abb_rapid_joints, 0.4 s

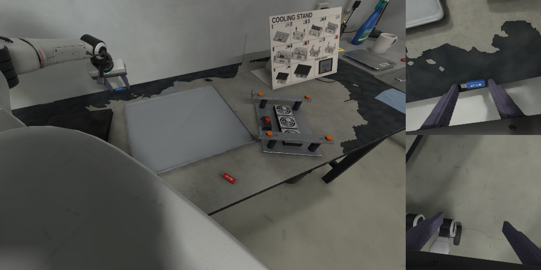R joints -26 132 28 116 -58 71 -140, 392 -296 168, 0 0 -100, 0 -100 0, 128. L joints 94 82 -115 58 -97 49 39, 432 793 18, 27 40 -88, -83 56 0, 65. Torso joints 208. Base. Head 39 49. Camera 131 49 474, 51 41 -75, 62 -78 0
T_ROB_R: MoveAbsJ [-26.4,131.8,27.9,115.5,-57.7,70.6,-140.3], vmax, fine, tool0;
T_ROB_R: g_MoveTo 128.0;
T_ROB_L: MoveAbsJ [94.5,81.9,-115.2,57.7,-96.5,48.8,38.9], vmax, fine, tool0;
T_ROB_L: g_MoveTo 64.7;
Set_torso [207.8];
Set_base [0.0,0.0,0.0];
Set_head [38.6,48.9];

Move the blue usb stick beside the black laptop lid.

T_ROB_L: g_MoveTo 58.7;
Set_head [38.5,48.9];
